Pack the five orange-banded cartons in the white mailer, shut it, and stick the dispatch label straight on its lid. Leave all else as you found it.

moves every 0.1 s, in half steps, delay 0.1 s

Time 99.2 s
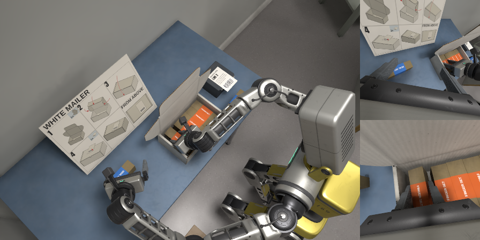C566 R503794361457582537565500576042e583732384 L462755319496567574596482522110e518758251

R502508499
hold
R500500500
hold
hold
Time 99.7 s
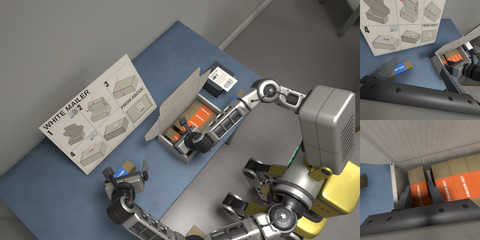C566 R504795361457582537565500576042e582733384 L462755319496567574596482522110e518758251

R500500500500500500510 L508502509497508503500
R500500500500500500504 L514506520492518506500
L523514535488532510500
R500500500 L532520549482542512500
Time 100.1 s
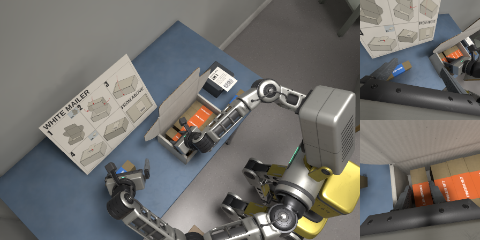C566 R504795361457582537565500576046e582733384 L464755321499569572597484516110e517758253

R500492500 L538526559479548515500
R500480500 L542530564480550516500
R500464500 L538528559481550515500
R503452503500496500500 L531522547483546514500
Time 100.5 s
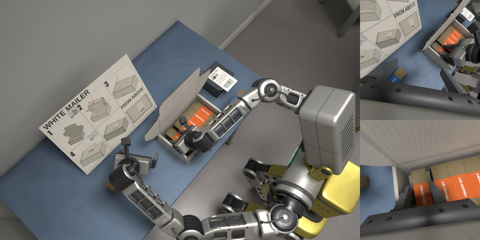C566 R504792361457582537565500576046e583732384 L473762335516581557597496478110e514755266

R512446511499480498500 L521510529489536512500
R525444524499462496500 L513502516492524506500
R545450546498454494500 L505500506495512504500e502482509
R566460565496450493500e579470616 Le501488494
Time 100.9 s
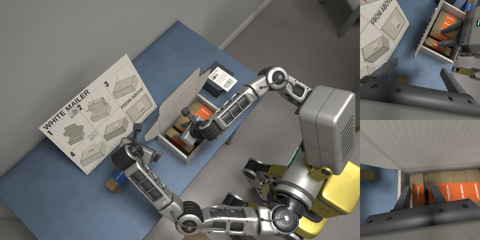C566 R507781365452583528549499587046e588725392 L477764341523586545589500455110e514751277

R578468573495452491500e593484618
R582474578496454493500e601500608
R581478581498454494500e604514596
R581476581498454494500e609522584
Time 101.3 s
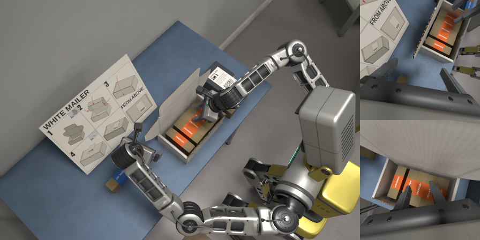C566 R524774381449586508515499599046e607722417 L477764341523587545589500455110e514750276

R581476581499454496500e609530571
R578478583499454498500e606536558
R574480587499454498500
R563482590500454500500
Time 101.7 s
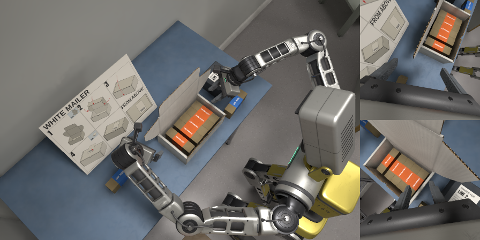C566 R542768399451587490480500598046e631728433 L477764341523587545589500455110e514750276

R538484588500454500500
R512488581500456500500 L500500500
R490492560499466498500
R479496538500476497500
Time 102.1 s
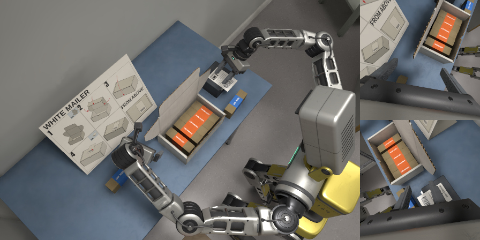C566 R548764418456586474449500586046e642735438 L477764341522587545589500455110e514750276

R484498515502488499500
R494500505
hold
R500500500
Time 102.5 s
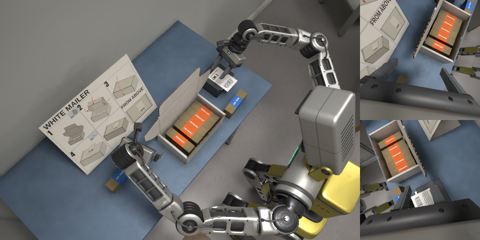C566 R545764421459587471442500582046e637736437 L477764341522587545589500455110e514750276

R499502498500500500526 L501502502500500500462
R489506493 L505508506
R479514486500498500500 L507514512500498500500
R472520482 L511520522
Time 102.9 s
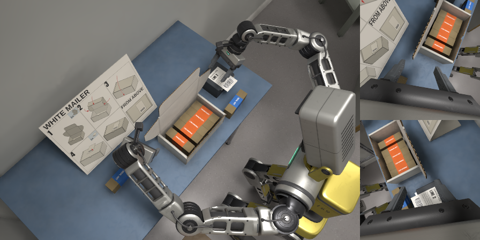C566 R544765420459587471442500582072e637736437 L478765342522587545589500455072e514751276

R472522482 L514522527
R477518485 L513518525
R483512488 L510514518
R492506494 L505506509
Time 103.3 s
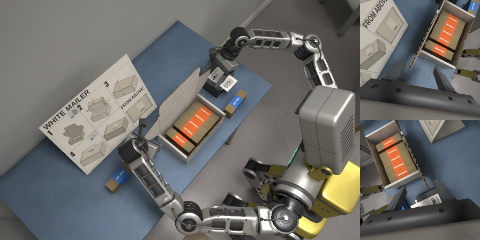C566 R539769416460587471442500581072e632737436 L480769347522587545590500456072e514754277

hold
hold
R500500500
R500500500500500500460 L500500500500500500460
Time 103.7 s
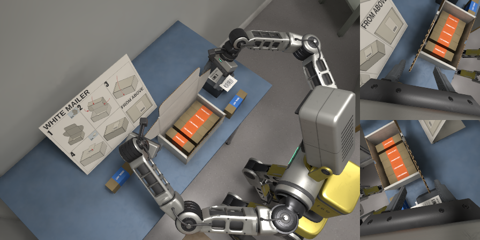C566 R538770416460587471442500581072e631737436 L480770348522587545590500456072e514754277

R500500500500500500460 L500500500500500500460
R500500500500500500460 L500500500500500500460
R500500500500500500469 L500500500500500500468
hold
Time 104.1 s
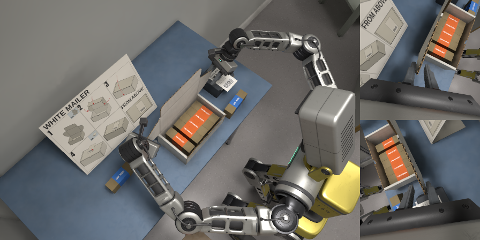C566 R538770416460587471442500581015e631737436 L480770348522587545590500456008e514754277

hold
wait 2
R500500500500502500500 L502502499
R502500496500510500500 L504502499500492500500
R504500492500520500500e517486502 L509502495500482500500
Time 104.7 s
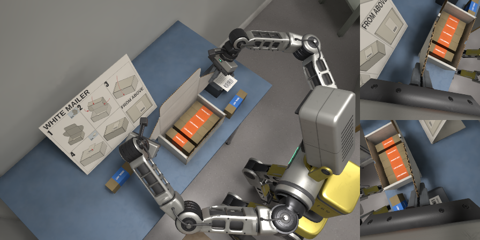C566 R538770416459587471441500581003e631737436 L481769348522587545590500456002e514754277

R507500484500532500500 L516502495499468498500
R509500480499544498500 L522502492499456498500
R508500475499550498500 L526502494500450500500
R506500472499552498500 L529502497499450498500
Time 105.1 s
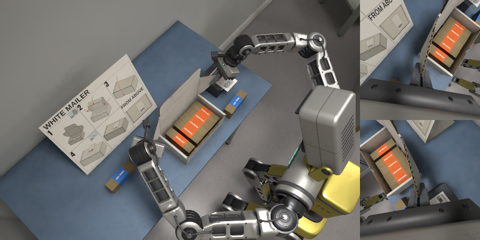C566 R540770413453586481462500592003e635734436 L484770347511586549597501478002e514757269

R504500471499552498500 L528502500499450498500
R502500470499552498500 L528502503499448498500
R499500470499552498500 L528502506499448498500
R497500471500552500500 L528502509500448500500
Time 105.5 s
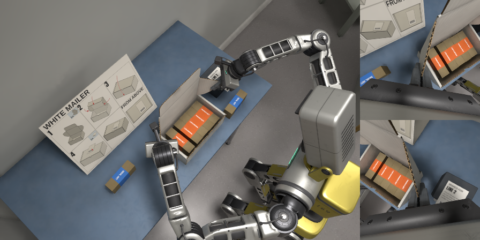C566 R541770407449586501501500600003e635728434 L490770347491586550598501517002e515759261

R494502471501552502500e460462470 L528504509503448500500
R493504469503550503500e455460464 L527504511505450503500
R493506469505550509500 L527508511509452505500
R494510471509548514500 L527512511513452510500
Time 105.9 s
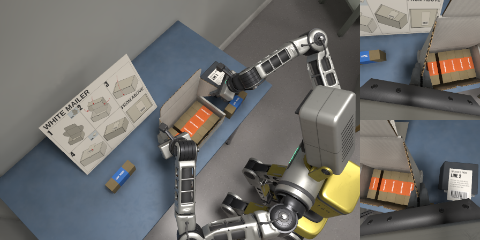C566 R540770400452585522540499592003e627720428 L496770349470585544584501554002e515759262

R496516473512544521500 L526518510520456515500
R497520474516538526500 L523522507525464518500
R502526480521522532500 L517528499529478526500
R508530488525506531500 L512532496530492530500
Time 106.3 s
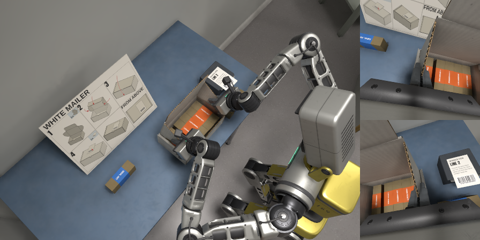C566 R539773394450573546568501573003e616715419 L502773351447573542562499579002e515762263

R511524491522498524500 L508526491520502525500
R509516495514496514500 L504516492511506517500
R504508499507496505500 L502510496505504509500
L500504500500502503500
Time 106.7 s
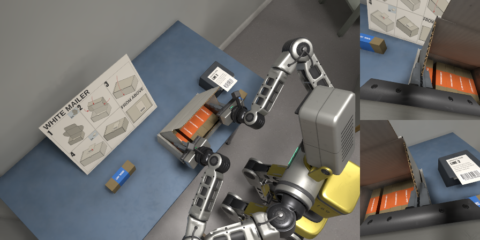C566 R541778393437554557568502573003e610716416 L504778349434554553561497579002e518769254

hold
L500502500
L500502500500500500540
L500502500500500500540
L500502500500500500540
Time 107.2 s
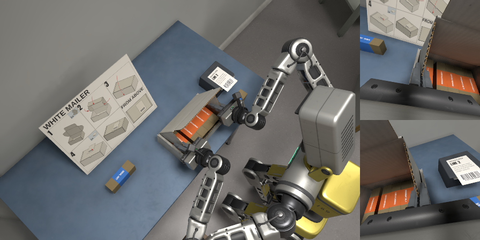C566 R541778393437553557568502574003e610716416 L504779349434553553562498579003e519769254

R500502500500500500500 L498498501500500500540
L498498501500500500540
L499500498500500500514
L499500498
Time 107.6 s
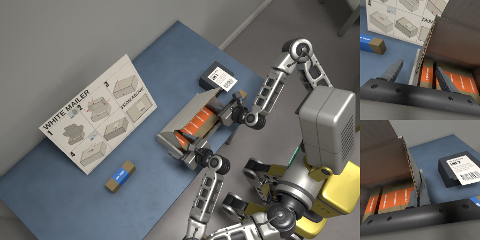C566 R541778393437553557568502574003e610716416 L504779349434553553562498579083e519769254

L503494497
L506484495
L514470489
L522454482497502500500
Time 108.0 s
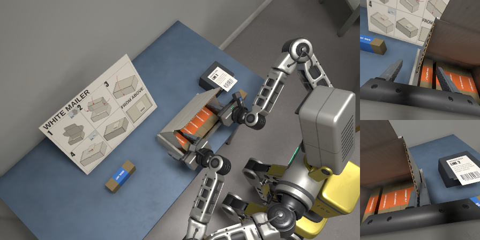C566 R541778393437553557568502574003e610716416 L505777349434553553562498579086e519768253

L525436483493518495500
L527422486488534492500
L523406494486542489500
L518396503487544487500
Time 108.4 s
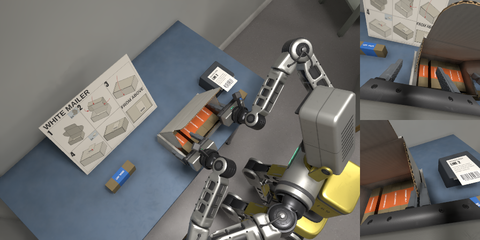C566 R541778393437553557568502574003e610716416 L510764345443557559571499570086e518761251

L511392514489544486500
L502394524487544487500
L492406540486544489500
L483424555484544490500
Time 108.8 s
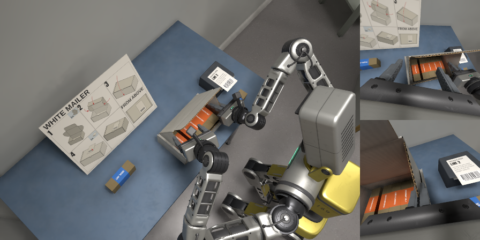C566 R541778393437553557568502574003e610716416 L512740348470568567590497543086e516750258

L476458571484544493500
L472494580485542497500
L472526577483540498500
L477544567483540498500
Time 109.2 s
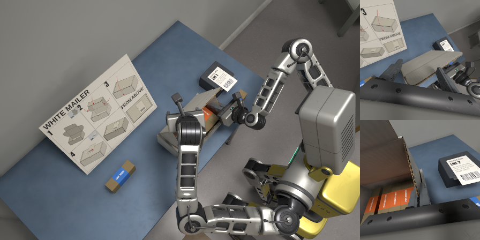C566 R541778393437553557568502574003e610716416 L508730362498577563599494510086e515741279

L490542542486534499500
L506532513489528499500
L520526486492516496500
L530526473492504494500e492512471
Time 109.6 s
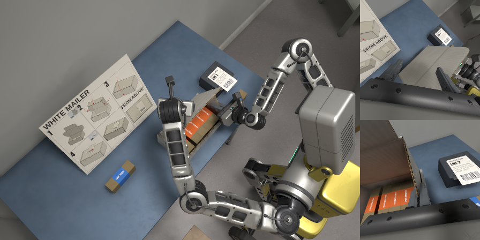C566 R541778393437553557568502574003e610716416 L506738372515584552598492484086e517739292

L532532469494498492500e489510458
L531538472494498492500
L525548477491500492500
L517556483491502492500
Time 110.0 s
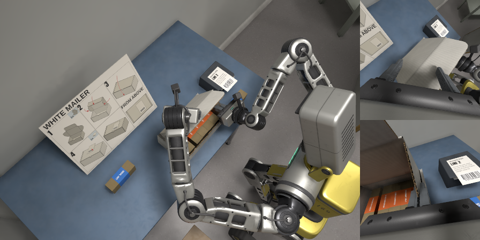C566 R541779392436552557567502574003e609716415 L513744366520585549598486484085e515742284

L508560491492502494500
L499560498492502494500
L491558508492500494500
L486554511492500494500
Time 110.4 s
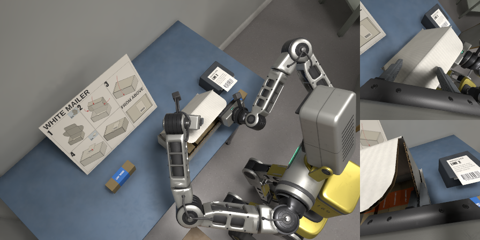C566 R541779392436552556567502574003e610716416 L515755364526586544596479483087e514749282

L484540513493500495500
L486528509495500497500
L491518505
hold
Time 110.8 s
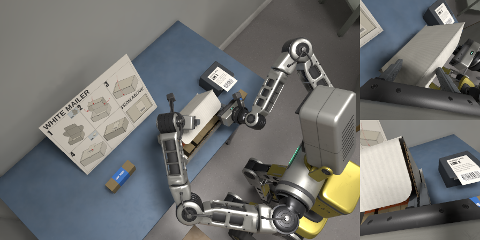C566 R541779393436553556567502574003e610716416 L513762366531586541595474484087e514752284

hold
hold
R500500500500500500520
hold
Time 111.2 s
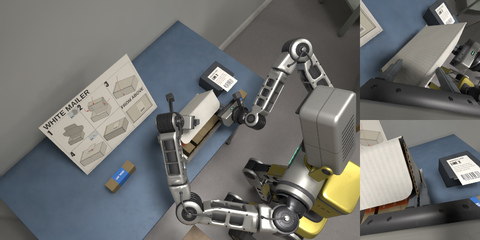C566 R541779393436553556567502574003e610716416 L513763366531586541595473484087e514752284

hold
hold
R505500496
R512500490
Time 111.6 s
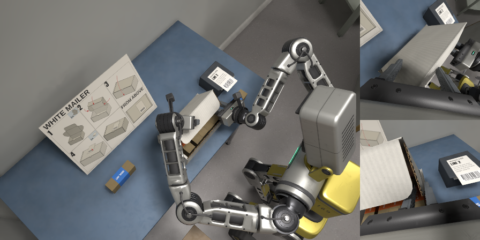C566 R541778392436553556567502574023e610716416 L513763366531586540595473484087e514752284

R524496478e500488487
R539492466e498482481
R545488466e500482484
R542488479
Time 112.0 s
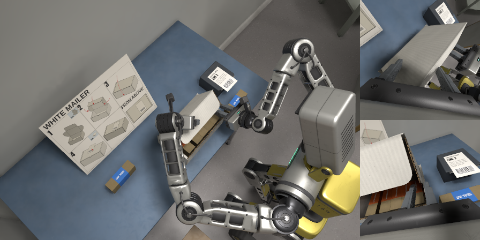C566 R548777387436553556567502574023e610714414 L513763366531586540595473484087e514752284

R537492498504496492500 L496508501499498506500
R532494518510486481500 L499512498504498507500
R524496529517476473500 L503516495509498514500
R517502533521472465500 L506522492514498520500
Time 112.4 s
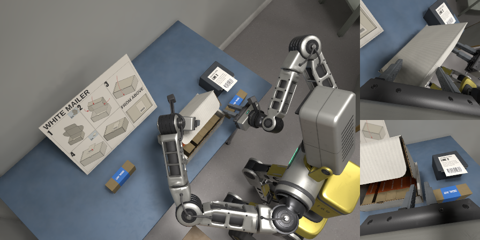C566 R556775388437555554561492579023e614711415 L513764366528586543596476484087e514753283

R507504533520470461500 L508526491517500525500
R499506534520470461500e541490513 L510530490519500526500
R499508534521470460500 L508530491519498526500
R503506536522470461500 L508530491520498525500
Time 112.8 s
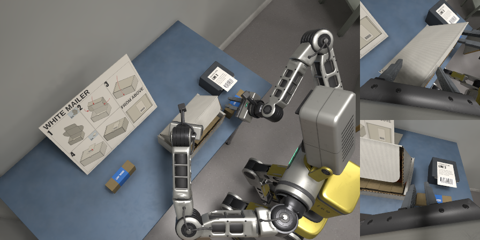C566 R557776395443565550536465586023e625709420 L516768363514583554598496481087e514758273

R512508540522468464500 L506530492521498526500
R517506543522464467500 L505532493521498526500
R520506543520462468500 L505532493520498525500
R523508541522462470500 L505532493517498525500
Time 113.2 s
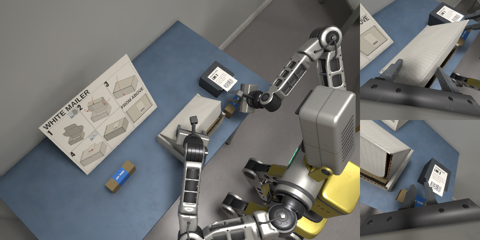C566 R559777402448570548506447584023e634709423 L518773361501575566597514482087e516764261

R523510541521460472500 L503528495510498515497
R522512539521458475500e555532530 L502520496497498497509
R522516539521458475500e552544532 L502516499487498484500
R520520538520460474500e548548530 L497516500486498483500
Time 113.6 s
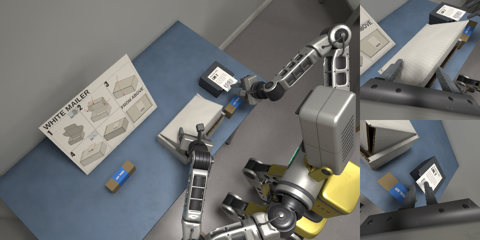C566 R565780413449574544465436568023e645713429 L520777360494571571596524483088e518767255

R517518533518468478500e536548525 L496516501490498488500
R513514525513478484500e525534515 L496514501
R507508515508488491500e512516506
R502504506503496495500
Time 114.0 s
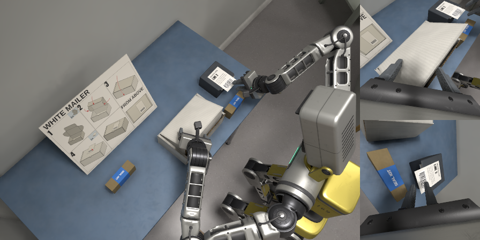C566 R569783419450576542443435551023e654722434 L520778360498574567597519482087e517766257

R498502501
hold
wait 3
R497502503
hold
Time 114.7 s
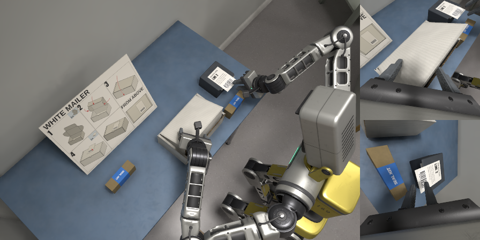C566 R569783419451577542442436550023e654723434 L520778360498574567597519482087e517766257

hold
hold
R491508505500500500510 L500516497491498489507
R486518509 L505520493486498483500
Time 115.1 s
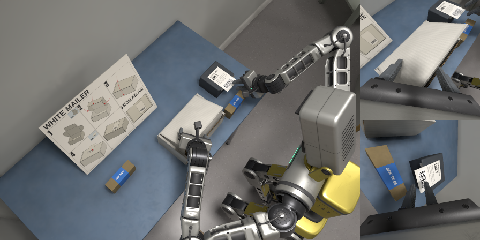C566 R568784419451577542442436550025e654723434 L520778360498574567597518482088e517766257

R482524512 L506516495485498479500
R483522514 L506514495481498477500
R483518514 L503514497481498477500
R486512511 L502514499484498480500
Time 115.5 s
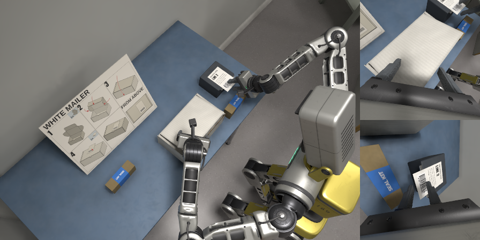C566 R565788422451577542442436550033e651725435 L521781359509581558598502482095e516765260

R489496509 L502512499487500484500
R492484506 L502512499489500486500
R494478505 L502512499
R495478504 L502510499496500495500
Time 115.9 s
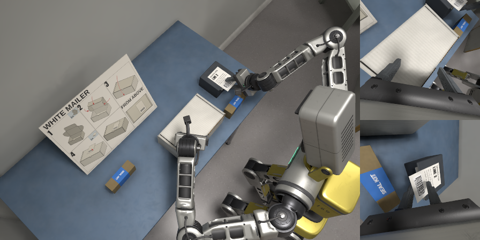C566 R563788424451577542442436550033e650725435 L521782359517584551598491482095e515765264

R495486504
hold
R498500501
L500506500497498497500
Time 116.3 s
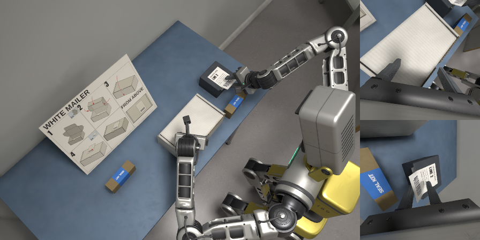C566 R562785424451577542442436550033e650724435 L522783358518584550598490482095e515765265

hold
hold
R500500500500500500467 L496488498500506500500
L490472498501516502500
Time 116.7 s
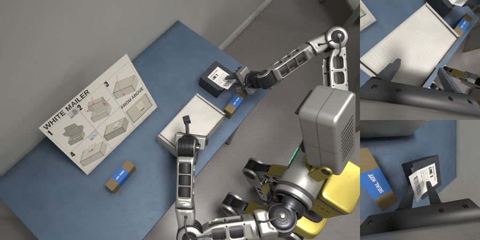C566 R562784424451577542442436550033e650724435 L521783359518584550598490482095e515765265

L468464495507530505500
R497500503 L443468490509544508500
R497492503 L432470486512548511500
R495480504 L433472487512548511500
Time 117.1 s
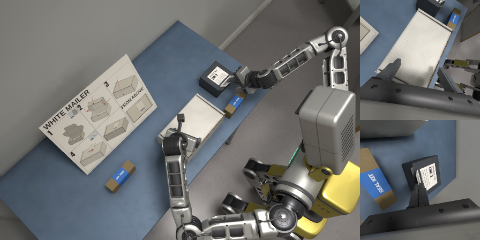C566 R562784425451577542442436550000e650724435 L513775356527583549590496456094e515763267

R495466504e505482493 L448478490509538508500
R492458506e505480491 L467488494507524505500
R489450509e505482491 L483496495504512505500
R487442506e500480490
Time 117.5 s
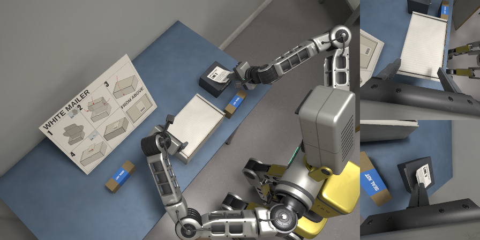C566 R560776426451577542442436550000e651721433 L503771354535581546576504436094e514760272

R476438481501500502500e482468484
R462440453504500505500e459456474
R445450426504500505500
R434464409503500503500
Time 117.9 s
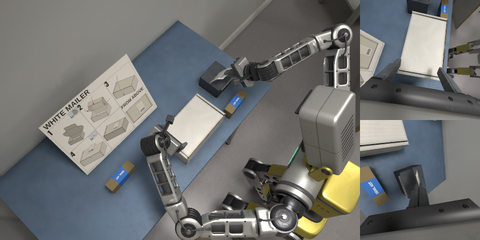C566 R554763419450575543443434549000e647714430 L503771354534582546576505435094e514760273

R429478400503500503500
R428486399504500505500e402466433
R428492399e405472425
R429496398503500503500
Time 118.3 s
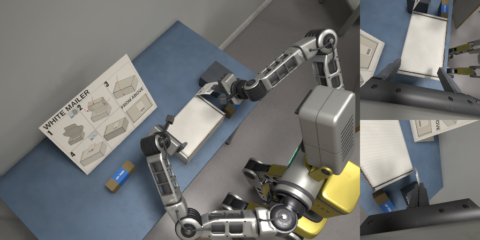C566 R540758400448573545445432548000e626705417 L503771354534582546576504435094e514760272

R431504399503498503500
R437508407503498503500
R452510428
R468508451
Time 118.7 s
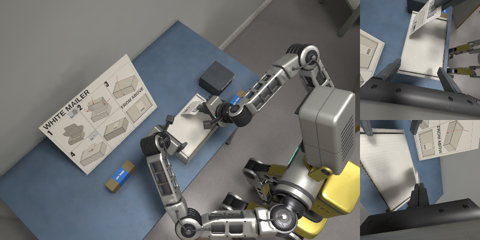C566 R524759376447571546446430546000e607704400 L503771354534582546576504435094e514760272

R484504477
hold
hold
hold
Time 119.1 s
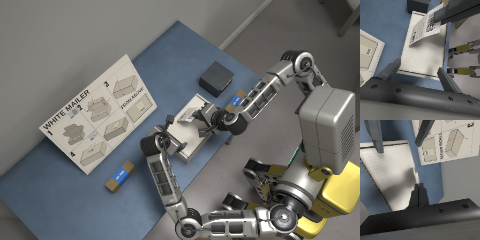C566 R521760371447571546446430546000e602705394 L503771354534582546576505435094e514760272

hold
hold
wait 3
R500508500500498500500 L501500502500500500460
R498518501 L501500504500500500460
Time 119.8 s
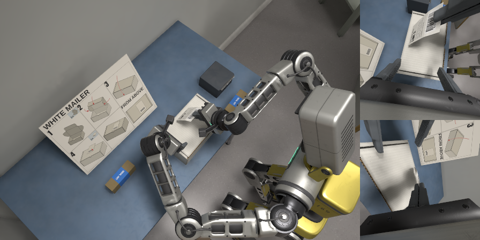C566 R521760372446571546446430546000e602705395 L503771354534582546576505435092e514760272

R498524501500498500500 L502502509500500500460
R502524499 L504502512500500500460
R505520496 L507502515500498500474
R508518494 L507502518
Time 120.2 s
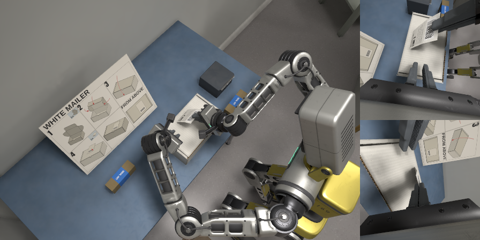C566 R521765372446571545445429545000e601707395 L503772356534582546576504435011e514760274

R512520490 L506504521
R517522486 L509504524
R519526485e498496491 L509502521
R517532486 L508502519
